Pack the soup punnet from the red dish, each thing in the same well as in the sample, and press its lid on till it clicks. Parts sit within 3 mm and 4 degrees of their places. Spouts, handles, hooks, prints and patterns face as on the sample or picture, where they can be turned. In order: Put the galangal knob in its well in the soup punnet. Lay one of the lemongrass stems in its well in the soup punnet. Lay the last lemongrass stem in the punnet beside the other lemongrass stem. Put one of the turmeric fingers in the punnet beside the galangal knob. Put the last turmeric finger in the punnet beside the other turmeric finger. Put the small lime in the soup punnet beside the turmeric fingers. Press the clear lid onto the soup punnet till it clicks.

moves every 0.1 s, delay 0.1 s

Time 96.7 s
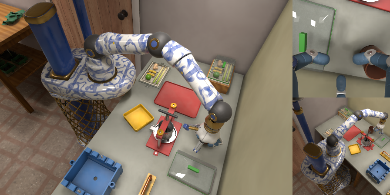C551 R562692336500600501565500576044t500470632i526515633m474515633e513606398

R480513461500485499500
R485513472500488500500
R491509484499492500500
R496505493499496500500
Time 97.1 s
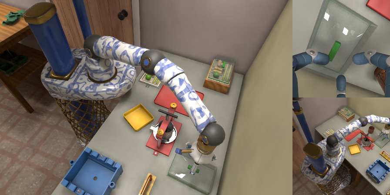C551 R554697321500600501548499588044t500470632i526515633m474515633e507615384

hold
hold
hold
hold
R500504499t500503501i495498500m504498500
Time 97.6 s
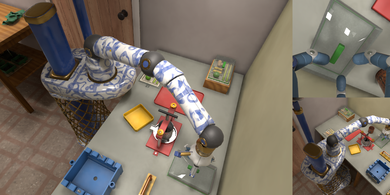C551 R553698319500600500545500589044t500470632i526515633m474515633e507616383

R500510498
R501515498i496498500
R501517497t500502499i499499499m502499499
R500517498t500505498i495497497m505497497
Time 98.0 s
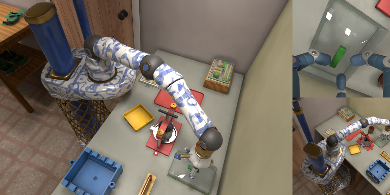C551 R554703318499600500545500589037t500472633i522513633m478513633e507619382

R501515499t500501499i499499499m501499499
R501510500t500502499i495497498m505497498
R500506500t500500501i502501502m498501502
Rt500500501
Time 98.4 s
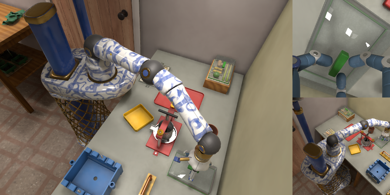C551 R554709318500600500545500589030t500475631i519511631m481511631e506624380

hold
hold
Rt500505500i496497500m505498500
R500500500
Rt500505500i495497500m505497500
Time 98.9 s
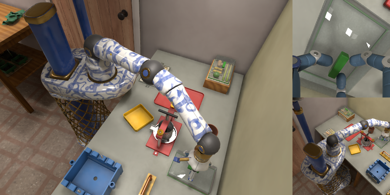C551 R554709318500600500545500589032t500476632i521512633m479512633e507624380

Rt500504500i495498500m505497500
Ri495498500m504497500
Rt500498500i495497500m505497500
Ri500500499m505497500
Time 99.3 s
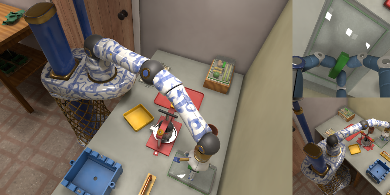C551 R554709318500600500545500589020t500481633i515509633m485509633e506624380

Rm505497499
Rm505497499
Rt500503499i497498499m502499498
Rt500505498i494496498m503498497
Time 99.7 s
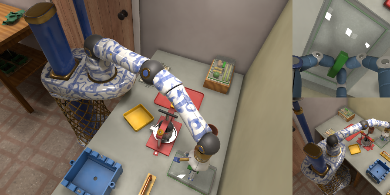C551 R554709318500600500545500589018t500478633i514509632m490506633e507624380

Rt500506497i493496497m503497496
Rt500505498m504496497
Rt500505498i497497498
hold
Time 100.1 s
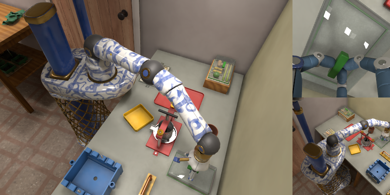C551 R554709318500600500545500589013t500480632i510507631m491507632e506624380

Rm503495497
hold
R500498500
R500494500
R500485500
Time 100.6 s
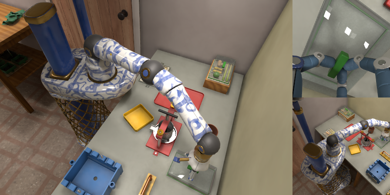C551 R554709318500600500545500589012t500480632i510507631m491507632e506624380

R500473501
R502462504500501500500
R505457509500504500500i499496499m502494498e503475512
R511455516500507500500e505475516
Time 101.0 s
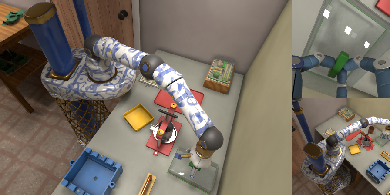C551 R554698318500600500546500589012t500480632i510507631m491507632e506617382

R517457525500509500500e507475520
R520465534500511500500e509476526
R523476543500513500500e512479531
R524487549501514500500e512483535
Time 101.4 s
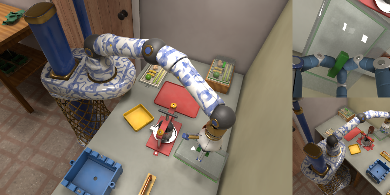C551 R561680329501600499557500582012t500480632i510506632m491506633e509605391

R522494552501514501500
R519499555500514501500
R515500557500514500500
R509499558500513500500
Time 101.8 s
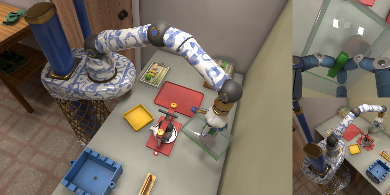C551 R569677348500600500571500570012t500480632i510506632m491506633e514598408

R503499558501513500500
R499500558501514500500e496482545
R494500558500514500500
R489499558500513501500
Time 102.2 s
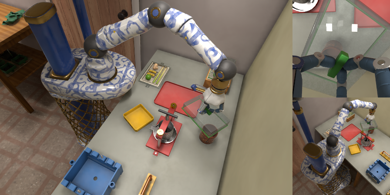C551 R573677373501600500584500554012t500480632i510506632m491506633e513589427

R483499556501513501500
R480500554501513501500e481482539
R477500553500514501500e478483539
R474499553500514500500e475482536
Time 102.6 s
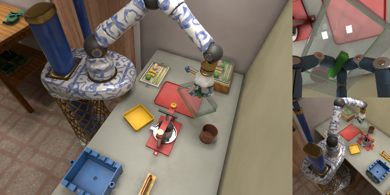C551 R566677401501600500594500533012t500480632i510506632m491506633e506580445

R472499550500513500500e472483532
R470500549501513501500i500496498e471485529
R469500549501514501500
R468500549500514501500
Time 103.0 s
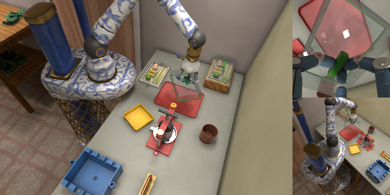C551 R555677421501600499599499515012t500480632i510506632m491506633e494572460

R467500548500513501500i497498498m504497496
R467500547500513501500
R466501547501514501500e464492521
R466506547501514500500e467496522
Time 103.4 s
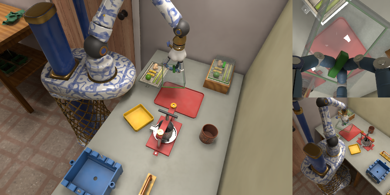C551 R541677442501600499600499495012t500480632i510507631m492506633e478566470

R467513547500514500500
R470521544500513501500
R473528539501513501500
R479530532501512500500i498496498m502495498
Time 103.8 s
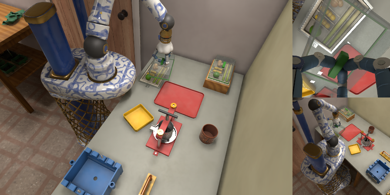C551 R526682463501600499597499474012t500481632i509507631m492507632e466566480

R485529524500509500500
R491525516500506500500
R495519508501503500500e505512510
R498516502i498497498m503496497e507510506
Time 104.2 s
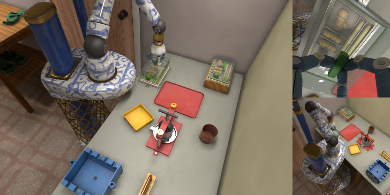C551 R518696476500600499591499458011t500481632i509507631m492507632e465572488

R499515500e510508504
R501511499e509506502
R500507500e506503501
R500503500500500500500
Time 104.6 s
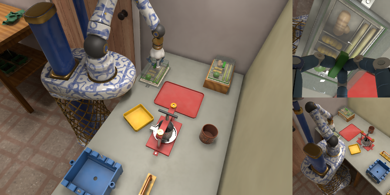C551 R517702477500600500590500457011t500481632i509507631m492507632e468576490

R500501500
hold
hold
R500500500
R500501500500501499500
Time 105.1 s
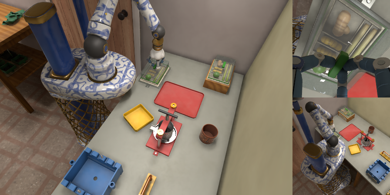C551 R517703477500600500590500457011t500481632i509507631m492507632e469577491

R500502499
R499503499499501499500
R499504500
R500504500
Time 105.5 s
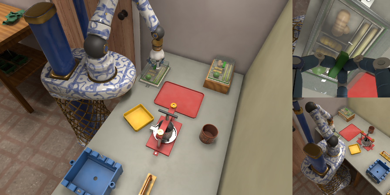C551 R517704477502600499590498456011t500481632i509507631m492507632e469577491

R500504500
R500504500
R500503500
R500503500
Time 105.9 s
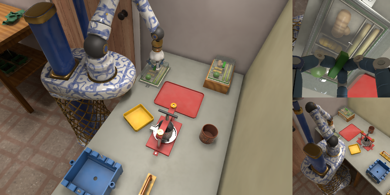C551 R517706477502600499590498456011t500481632i509507631m492507632e470578492

R500503499
R500502499
hold
hold
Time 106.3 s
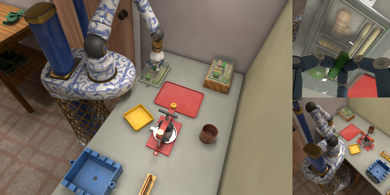C551 R517707477502600499590498456011t500481632i509507631m493507631e470579492

R500505500
R500508500
R500510500
R500512500
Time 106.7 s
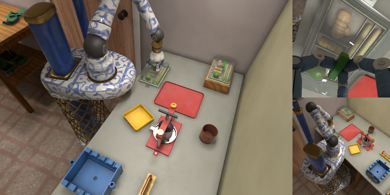C551 R517708477502600499590498456011t500481630i508507630m493507630e471579492

R500513500
R501513500
hold
hold
R501508500
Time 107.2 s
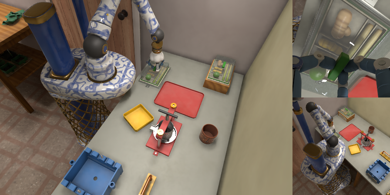C551 R517708477501600499590499456011t500481629i508507629m493507629e472580492

R500503500
R500500500
R501497500
R501496500
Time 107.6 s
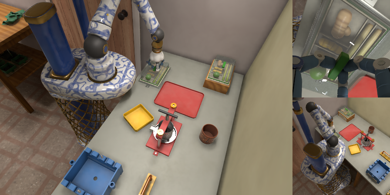C551 R517708477501600499590498456011t500481630i508507630m493507631e471579492

R500496500
hold
hold
R500499500
hold
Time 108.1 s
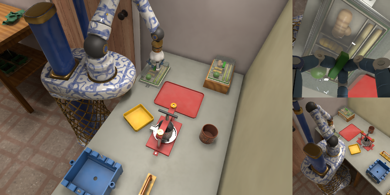C551 R517707477502600499590498456011t500481632i508507631m493507632e470578491

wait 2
R500501500
R500502500
R500502500
R500502500
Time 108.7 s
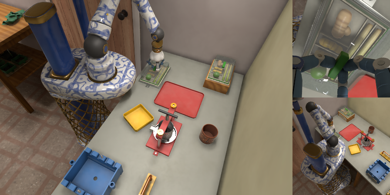C551 R517707477502600499590498456011t500481632i508507631m493507632e471579491

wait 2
Rt500502499i499498499m501498499
Rt500500501i499500500m501500500
Rt500499500i501501500m499500500
Rt500498500i502501500m498501500
Rt500497500i503501500m497501500
Rt500497500i503501500m497501500
Rt500491501i510505500m487505500
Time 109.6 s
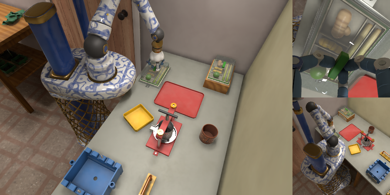C551 R517708477502600499590498456014t500479631i510508631m492508632e471579491

Rt500488502i511505501m487505500
Rt500488503i510504501m489504501
Rt500491503
R499499500
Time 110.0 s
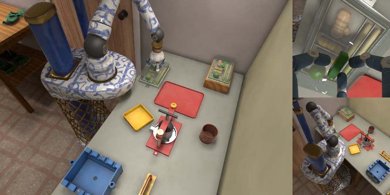C551 R517707477502600499590498456035t500471632i520513632m480513632e471579491

R499497500t500495502
R499489500t500497501m499500500
R500478500t500502499e484489496
R500469500t500506499e479485493
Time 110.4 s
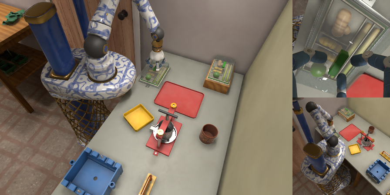C551 R517706477502600499590498456042t500465634i522513632m478513633e469577491

R500464500t500508499e477482490
R500464500500500500500t500507499e477482489
R500466500e479485489
R500474500t500502500e485489491
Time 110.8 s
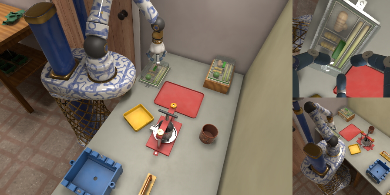C551 R517692477502600499590498456038t500471633i522513632m478513633e460570486

R500484500e491494495
R501493500
hold
hold
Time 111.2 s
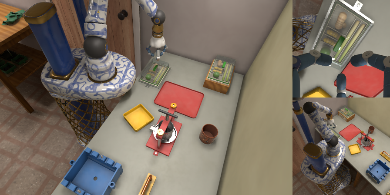C551 R517683477502600499590498456036t500474633i522513632m478513633e455566484

hold
hold
hold
hold
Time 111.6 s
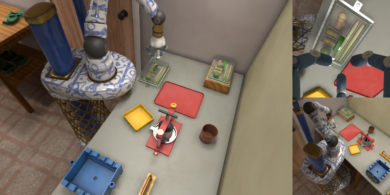C551 R517683477502600499590498456036t500474633i522513632m478513633e455566484

hold
hold
hold
hold
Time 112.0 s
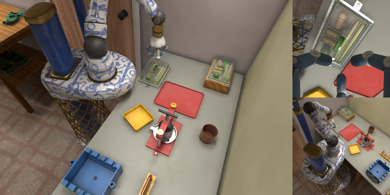C551 R517683477502600499590498456036t500474633i522513632m478513633e455566484

done
